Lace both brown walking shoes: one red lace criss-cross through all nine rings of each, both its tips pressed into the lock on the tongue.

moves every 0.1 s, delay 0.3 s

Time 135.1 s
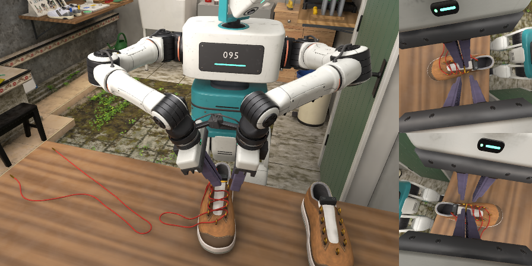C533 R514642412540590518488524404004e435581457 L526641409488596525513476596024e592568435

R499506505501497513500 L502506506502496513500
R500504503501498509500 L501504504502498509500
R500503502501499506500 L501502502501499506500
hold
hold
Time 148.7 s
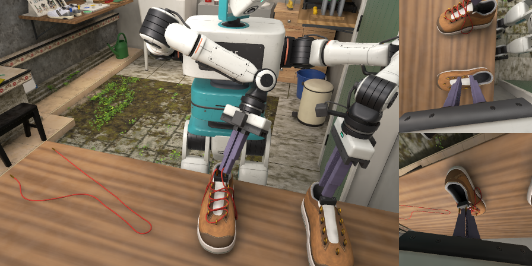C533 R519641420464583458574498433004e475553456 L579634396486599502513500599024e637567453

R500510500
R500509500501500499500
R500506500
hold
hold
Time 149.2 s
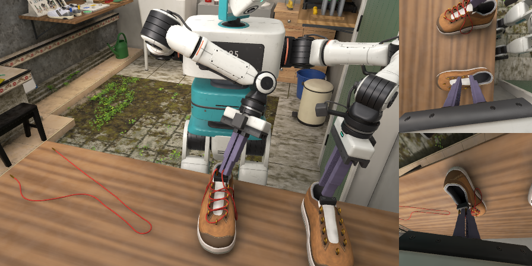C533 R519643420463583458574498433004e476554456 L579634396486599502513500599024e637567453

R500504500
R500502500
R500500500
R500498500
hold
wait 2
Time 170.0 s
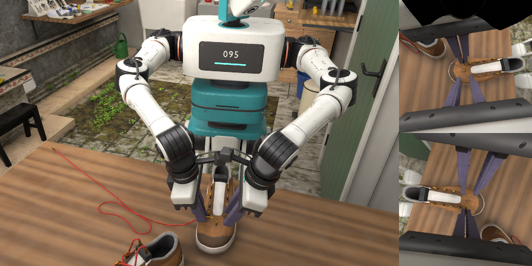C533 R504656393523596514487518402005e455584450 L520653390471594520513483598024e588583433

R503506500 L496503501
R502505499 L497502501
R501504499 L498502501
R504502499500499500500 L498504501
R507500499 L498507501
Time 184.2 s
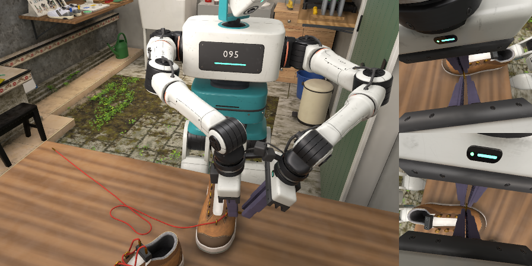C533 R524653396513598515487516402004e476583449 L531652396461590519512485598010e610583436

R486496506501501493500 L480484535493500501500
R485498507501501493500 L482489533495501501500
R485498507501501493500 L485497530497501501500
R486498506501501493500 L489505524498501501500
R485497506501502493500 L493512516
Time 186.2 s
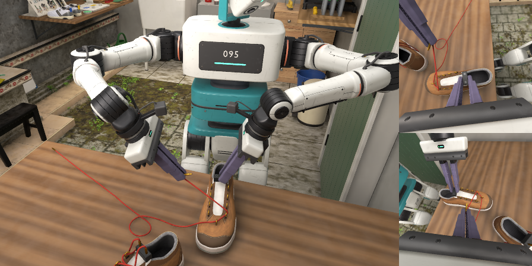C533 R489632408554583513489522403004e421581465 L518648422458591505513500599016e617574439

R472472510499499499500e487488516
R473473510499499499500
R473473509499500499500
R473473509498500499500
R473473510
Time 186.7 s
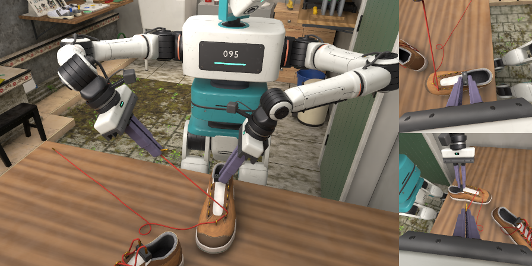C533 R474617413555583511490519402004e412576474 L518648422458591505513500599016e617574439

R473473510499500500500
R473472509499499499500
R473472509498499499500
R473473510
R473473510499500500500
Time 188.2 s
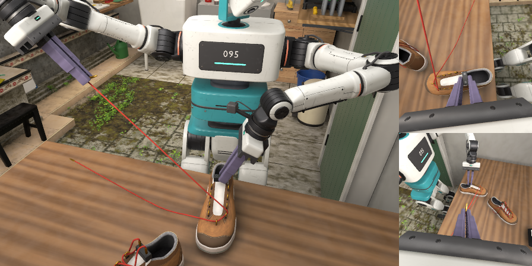C533 R433576427559580504491512401004e408553491 L518648422458591505513500599016e617574439

hold
hold
hold
hold
hold
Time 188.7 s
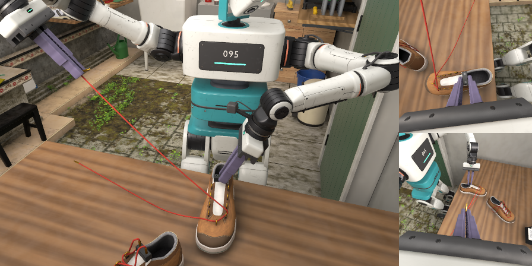C533 R431573428560580503491510401004e412545493 L518648422458591505513500599016e617574439

hold
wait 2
R498509501501500500500 L500497500
R494522502503500500500e490514501 L501493499
R489541504505500499500e485522502 L501488497501500498500
R486558505507500499500e483528502 L502486494503500495500
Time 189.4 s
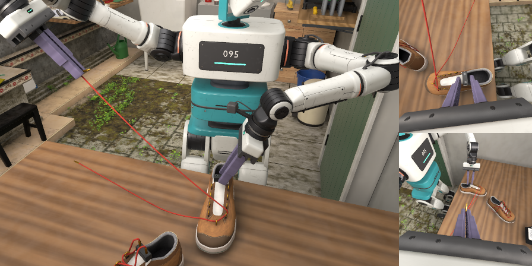C533 R431573428559580503491510401004e412545493 L518647422458591505513500599028e617574439

R489570504507500499500e483533502 L501490489505501491500
R494576502506500499500e486531501 L501496485506501488500
R504577498504500500500e490528500 L501498483507502485500
R515574495e491530498 L501499482507502484500
R528567490500501501500e496523493 L500500482507502485500
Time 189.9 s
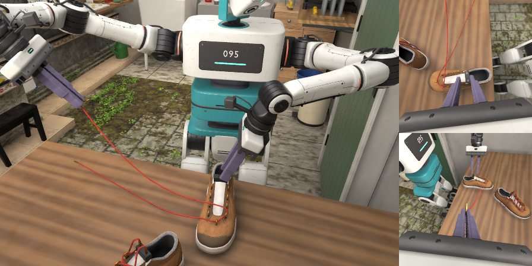C533 R426598430560579511492520402004e405558494 L519642419465593509513495599028e612571438

R539558485500501502500e503515486 L500502482506501487496
R552547480500500503500 L498507484504501491500
R562537476500500504500 L495512485502501495500
R568526473500501505500 L493514486500500497500
R570518472499501505500e530497463 L493513488
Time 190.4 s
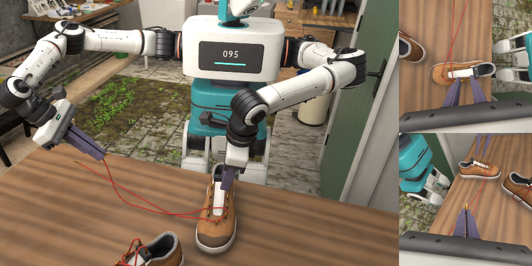C533 R437636426560579515491525404004e402571490 L519642409491597523513478597028e588570434

R569512473499501505500e536494462 L495510492
R566508475500501505500e540497463 L498506495
R560505480e537499470 L499503497
R551504485499500502500
R539503491
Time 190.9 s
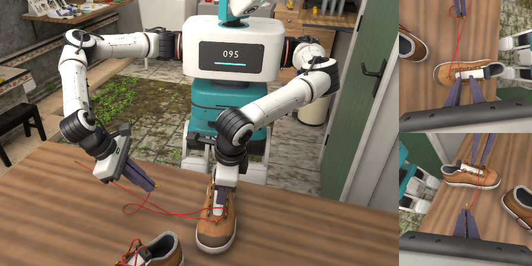C533 R472651413553584516489525404004e417572471 L516648403497597525512475596024e575576434

R528502495
R518501498
R510501498
R505500499
hold
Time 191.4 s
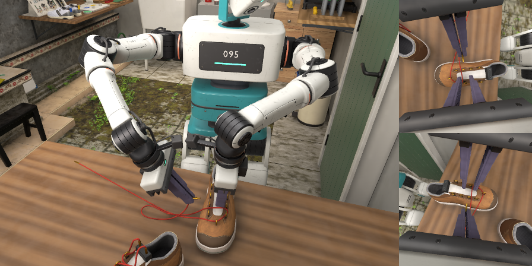C533 R497653406549586516488524404004e432572460 L516649402496597525512476596024e575577434

hold
hold
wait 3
R501503500 L498500500500500500486
R502505500 L497501501
R502506500 L496502501
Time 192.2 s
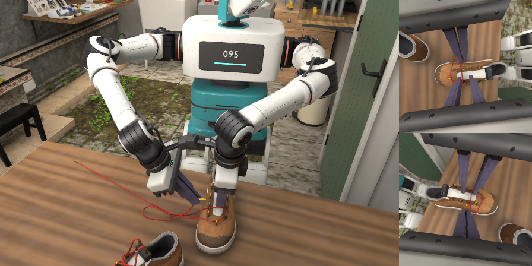C533 R500654406550585515488524404004e434572459 L516649402496597525512476596024e575577434

R502506499500501500500 L496503501
R502505499 L497502501
R502503499 L498502501
R504501499 L498504501
R507500499 L498507501
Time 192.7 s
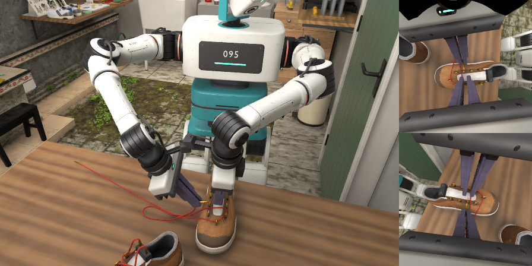C533 R501656406550585515488524404004e434574458 L514650403496597525512476596010e573577435

R509499498 L498509501
R509499498 L498509501
R507499499 L498507500
R504500500 L499505500
R502500500
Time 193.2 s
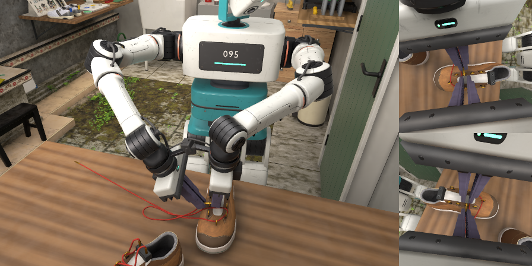C533 R504656405550585515488524404004e436574457 L513653403496597525512476596010e572579435

hold
hold
L500500500500500501490
hold
hold
hold
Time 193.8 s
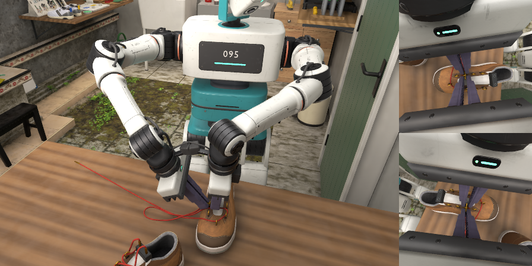C533 R506656405550586515487524404004e437574457 L512655403496597525512476596010e572580435

hold
hold
R500500500501500500510
R500500500501500500506
hold
hold
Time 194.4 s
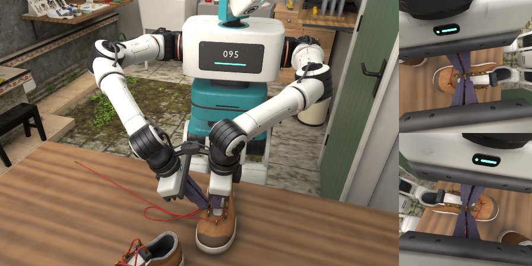C533 R506656405550586515487524404004e437574457 L512655403496597525513476596004e572580435

hold
hold
R500498499499500499500 L501499500500501499500
R499495499499501496500 L502499500500501497500
R499492498499502491500 L503498499499501494500
R500491498498503487500 L505497498498502490500
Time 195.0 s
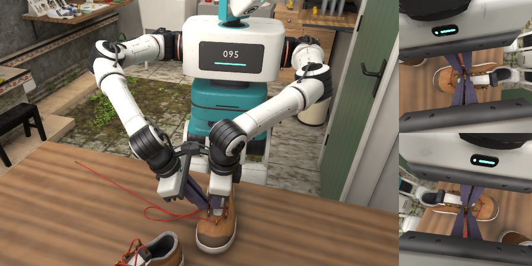C533 R506656405550585516488525404010e438575456 L512655403496597525513476596004e572580435

R503488497498503488500 L507495497498503488500
R507486496e498498501 L507495498498503487500
R511488496 L507494498499502491500
R512492496 L508494498500501497500
R511499498 L508493497500500503500
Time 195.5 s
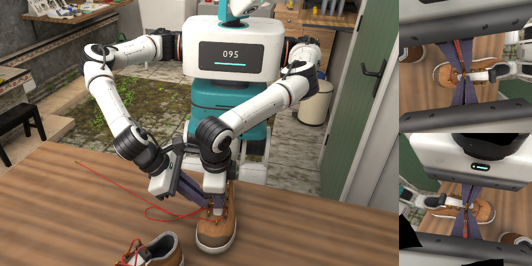C533 R506651403564576511488524404010e430578460 L515653402512597523513476596004e564579437

R511503499 L508492497501499505500
R509505500 L505493497501498504500
R504506500 L502497499501499502500
R501505501
R501504501 L500500500
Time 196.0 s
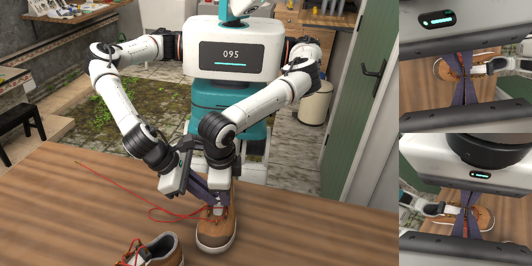C533 R512649402564576511488524404010e434576458 L519649401513597523513476596004e565577437

hold
hold
R500500500500500501491
hold
hold
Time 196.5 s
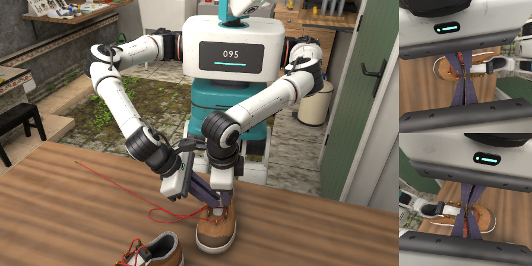C533 R513651402564576511488524404010e435578457 L519649401512597523512475596004e566577436

hold
hold
hold
L500500500500500500510
L500500500500500500506
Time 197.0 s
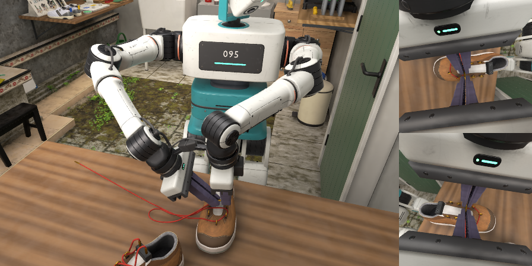C533 R513651402563577511488524404004e435577457 L519649401512597523513475596004e566577436

hold
hold
R500499500 L500499500
R500495500 L502495500
R500490501 L504490500500500501500
R499487502501499503500 L506487501500499504500
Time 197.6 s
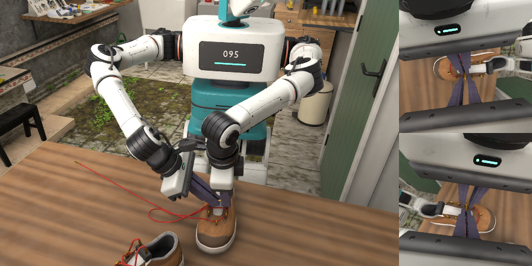C533 R513651402563577511487524404004e435577457 L519649401512597523513475596009e566577436

R500488503501498508500 L507488502501498508515
R501491504502496513500 L509494504502497512500
R500494506502496515500 L509498505502496514500
R500496507502496516500 L508501506502496516500
R499499507502496517500 L507502507503496516500
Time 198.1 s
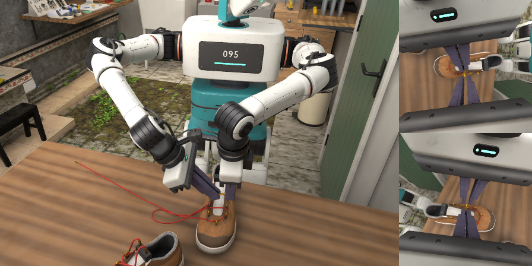C533 R513646403557581513488524404004e437573457 L522644401503597524513476596009e574573435

R500502507503495517500 L506504507503496516500
R500505506502495517500e535490495 L505506506502496516500
R500507506502496515500e533493496 L504507506502497515500
R500506505502497513500 L503506505502497513500
R500505503501498509500 L501505504502498509500
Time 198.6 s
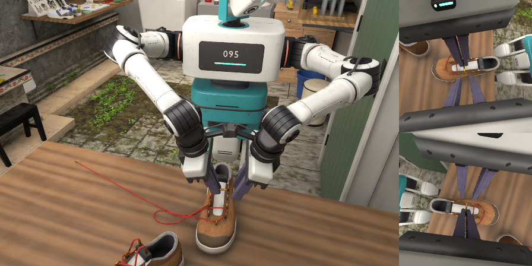C533 R513645407528594521488525404004e452564454 L526645405473593526512476596024e600576434

R500503502500499505500 L501503502501499505500
Re501502499 L500501501
R500500501500500501500
hold
hold
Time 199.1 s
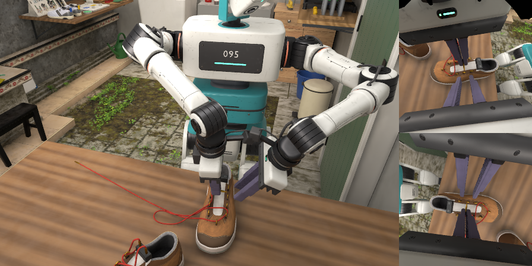C533 R513648409510597523488524404004e464562453 L527647407457586527513476596024e613582437

hold
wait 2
R500501499501498505500 L498502501501498506486
R499502499502497510500e523510496 L497503502502497511500
R500503499502496514500 L497504501502496514500
R499502499502496515500e534517498 L495504502502496515500
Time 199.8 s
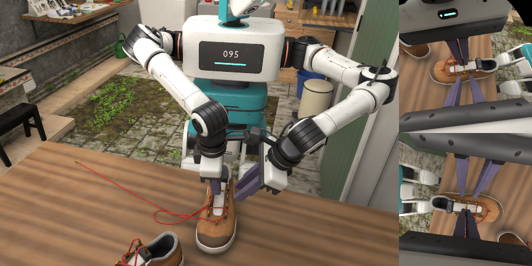C533 R513648409509597523487524404004e464563453 L527647407456585527513476596024e614582437

R500501499501497513500 L496503501502497513500
R500502500501498508500e518513500 L497502500501498508500
R501503500500500501500 L498503500500499501500
R504504500499501495500 L498506502499501495500
R506504500498502491500 L499506501499503491500
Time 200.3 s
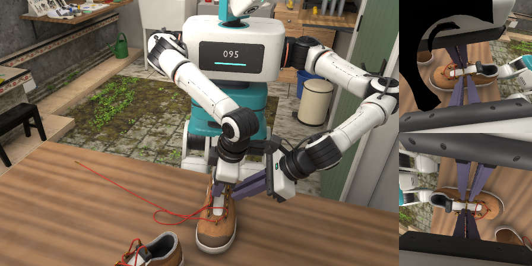C533 R513649409485595526488525404004e480570451 L525649408435571527513476596010e623591441

R507504500498503488500 L500506500499503488500
R507504500499503487500 L499505500498503488500
R507504501499503488500 L499505500498503489500
R505503501499503491500 L500504500499502491500
R503501500499502494500 L500502500499501494500
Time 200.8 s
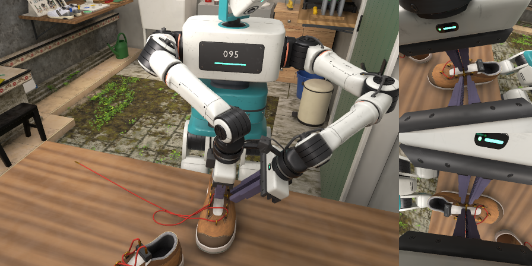C533 R515651409498597525488524404004e474570451 L524652408446580527513476596010e618589439

hold
hold
hold
L500500500500500500490
hold
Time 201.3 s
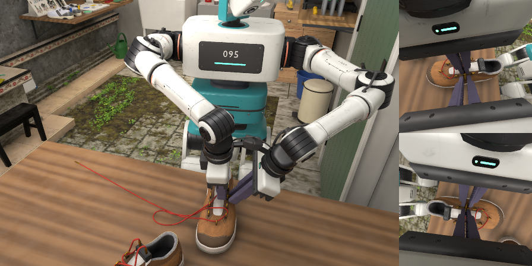C533 R517652409511597523488524404004e465570451 L524654408456586527512476596010e612585436

hold
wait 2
R500500500
hold
hold
R500500500500500500510
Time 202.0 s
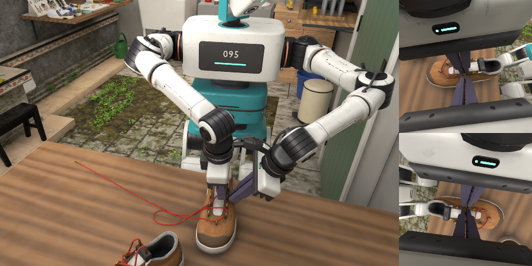C533 R517652409510597523488524404004e465570451 L524654408456586527512476596004e612585436

R500500500500500500506
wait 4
R500498499
R499496499 L502500500
R499493498 L505501499
R500490498 L507501499
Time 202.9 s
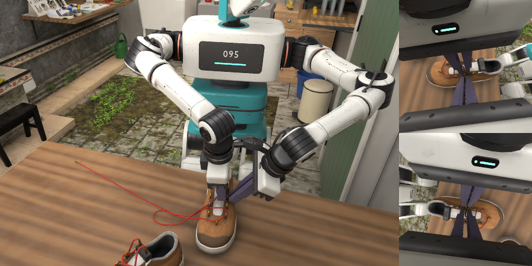C533 R517652409510597523488524404010e465570451 L524654408456586527512476596004e612585436

R504489497 L508501499
R510491497500500499500 L508501500
R513495497500500498500 L508501500
R514500498500501498500 L509500499
R513504499500501498500 L510498497500500499500
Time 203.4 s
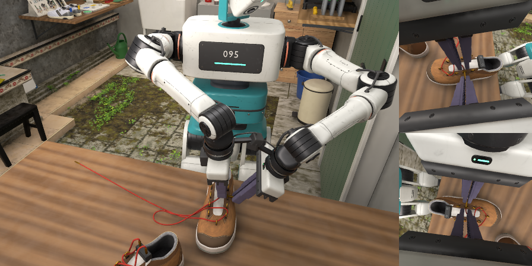C533 R517648408510597523488524404010e466569451 L527654408456586527512476596004e614585437

R511506499 L510494497
R507507500 L507494497
R504508502
R501507501
R500504500
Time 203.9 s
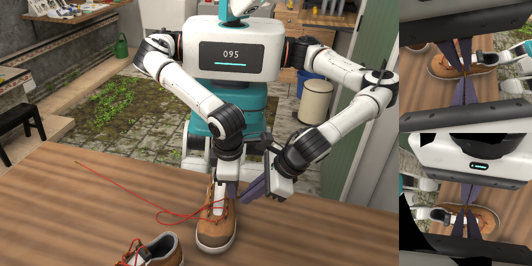C533 R524648407514596523488525404010e471571451 L532653407457586527512476596004e617585438

R500502500
hold
hold
R500500500500500500491
hold
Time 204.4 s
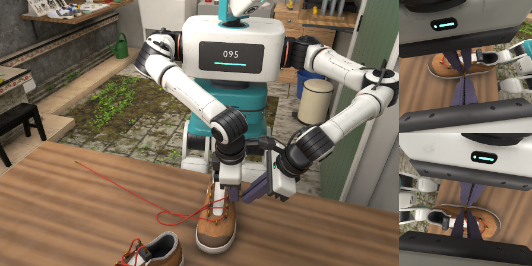C533 R525651407514596523488525404010e471572450 L533652407457586527512476596004e617584438

hold
hold
hold
hold
L500500500500500499510
L500500500500500499506
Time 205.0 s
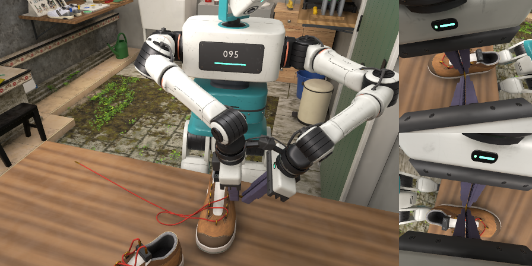C533 R525651407514596523488525404004e471572450 L533652407457586527512476596004e617584438

hold
hold
hold
hold
R500499500 L500499500
R500495500 L502494500
